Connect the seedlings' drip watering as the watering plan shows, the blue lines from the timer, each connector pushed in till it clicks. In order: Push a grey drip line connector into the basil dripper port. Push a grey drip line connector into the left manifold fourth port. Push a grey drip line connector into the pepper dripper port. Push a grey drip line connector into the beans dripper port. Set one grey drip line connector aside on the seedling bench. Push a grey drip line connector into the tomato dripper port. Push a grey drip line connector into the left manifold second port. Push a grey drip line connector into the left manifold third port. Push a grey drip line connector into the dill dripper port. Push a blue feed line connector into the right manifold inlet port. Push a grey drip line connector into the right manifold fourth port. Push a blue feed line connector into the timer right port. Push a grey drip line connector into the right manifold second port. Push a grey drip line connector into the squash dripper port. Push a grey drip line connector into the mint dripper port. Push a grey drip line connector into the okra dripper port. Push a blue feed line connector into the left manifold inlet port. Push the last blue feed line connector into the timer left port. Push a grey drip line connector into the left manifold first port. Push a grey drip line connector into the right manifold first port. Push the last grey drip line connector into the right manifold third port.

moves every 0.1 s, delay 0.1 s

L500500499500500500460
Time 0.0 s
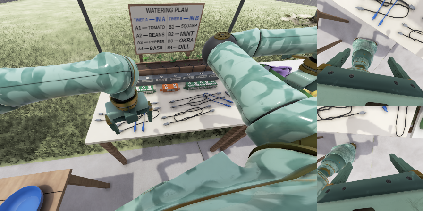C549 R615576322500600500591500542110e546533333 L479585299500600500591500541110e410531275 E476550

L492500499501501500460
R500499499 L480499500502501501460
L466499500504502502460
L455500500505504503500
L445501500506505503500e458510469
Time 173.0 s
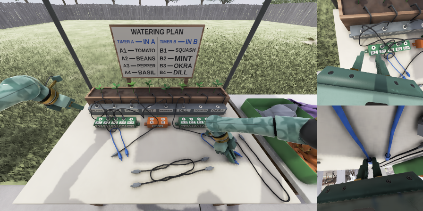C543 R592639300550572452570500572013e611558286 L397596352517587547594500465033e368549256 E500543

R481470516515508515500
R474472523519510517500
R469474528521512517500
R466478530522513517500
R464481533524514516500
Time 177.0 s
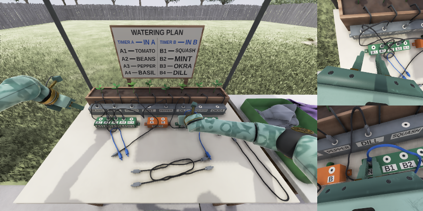C543 R540629361500568573600500500013e602572288 L397596352517587547594500465033e368550257 E500543

R501510500
R501506500
R501503500
R500501500
hold
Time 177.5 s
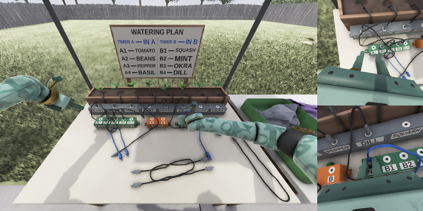C543 R540629360500570571600500500013e602571287 L397596352517587547594500465033e368549256 E500543

hold
hold
R500501500499500500521
hold
hold
R500499499
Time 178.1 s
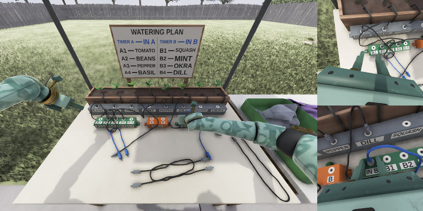C543 R540629360500571571600500500034e601571287 L397596352517587547594500465033e368549256 E500543

R500498498
R501494494501500500500
R501489489
R502482481499499500500e512490497
R504476475497497500500
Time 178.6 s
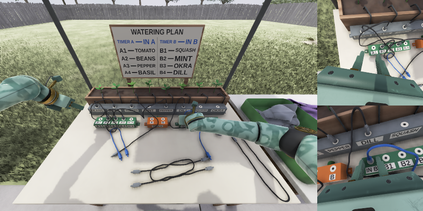C543 R540627358500570571600500500034e603570286 L397596352517587547594500465033e368549256 E500543

R512473471491491499500
R520473470484484498500
R525479474480480497500
R527487480479478495500
R529494487479478493500
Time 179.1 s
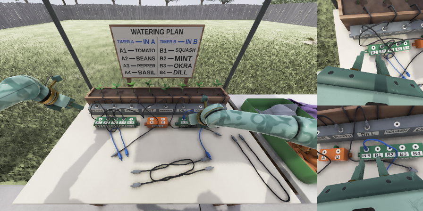C543 R547614344490583555598499520034e617557280 L397596352517587547594500465033e368549256 E500543

R530497490479478492500
R531499492479478491500
R532501493479478489500
R532504494480478486500
R533506495482478485500
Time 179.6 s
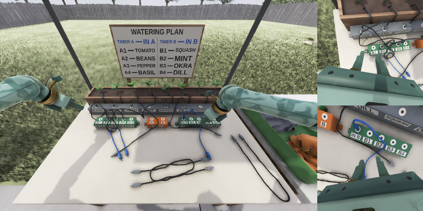C543 R563613339489598517582499558034e620548279 L397596352517587547594500465033e368549256 E500543

R533508497483479483500
R533510498484480481500
R532513500486481480500
R529515500487483480500
R525518500489486482500
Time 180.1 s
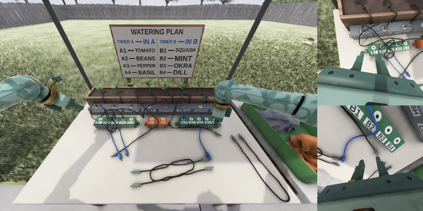C543 R579618337518598489555500584034e613547287 L397596352517587547594500465033e368549256 E500543

R519519501492489484500
R513519501495493487500
R507517500496496490500
R503510500
R501504499
